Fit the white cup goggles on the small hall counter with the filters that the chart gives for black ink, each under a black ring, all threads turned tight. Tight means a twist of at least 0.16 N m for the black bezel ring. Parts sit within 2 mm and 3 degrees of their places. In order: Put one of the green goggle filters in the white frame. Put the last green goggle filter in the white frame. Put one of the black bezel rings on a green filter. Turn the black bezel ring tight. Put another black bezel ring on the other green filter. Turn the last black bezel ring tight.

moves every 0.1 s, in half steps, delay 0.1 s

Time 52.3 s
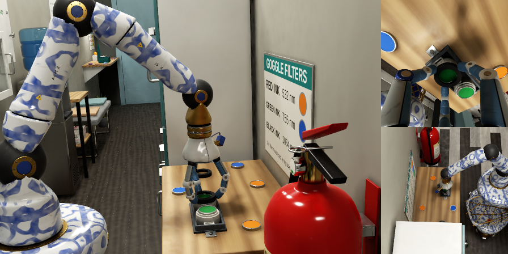C514 R501600498500600500518500402051t500474646i532519646m468520646e438488485

R506502499500614500500
R507502497500614500500
R505502497500616498500
R503502494500616498500t500509497i482492495m515490495
R503502494500616500500
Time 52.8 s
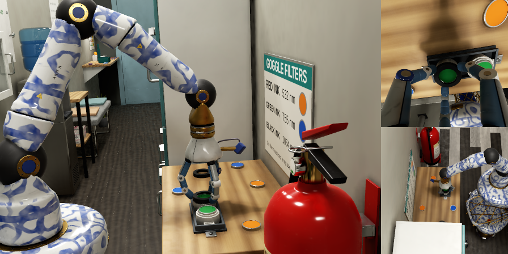C514 R502600497500600500426500433051t500474646i532518646m469519646e437490491

R501502494500608500500e495510534
R501502496500570500500
R498502500500530500500
hold
hold
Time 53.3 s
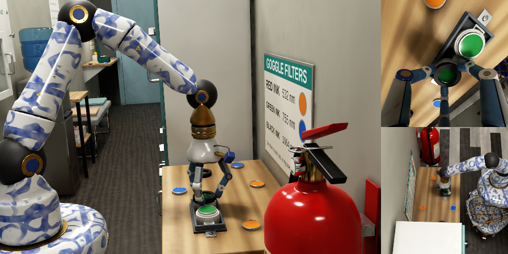C514 R503600496500600500401500489051t500473646i532518646m468518646e436491495

Rt500508497i487495496m512494497
R500502500t500503499i496498499m504498499
Rt500499500i501500500m499500500
Rt500499500i501501500m499501500
Rt500498500i501501500m499501500
Rt500498500i502501500m498501500
Rt500492500i505503500m495503500
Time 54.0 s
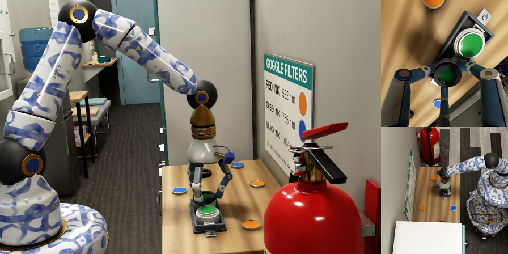C514 R503601496500600500401500489056t500470646i534519646m466519646e436491495

Rt500489500i505503500
Rt500491500i503502500m497502500
Ri499500500m501500500
R498496500500498500500i497499500m502499500
R492484499500490500500m503499500e483494504
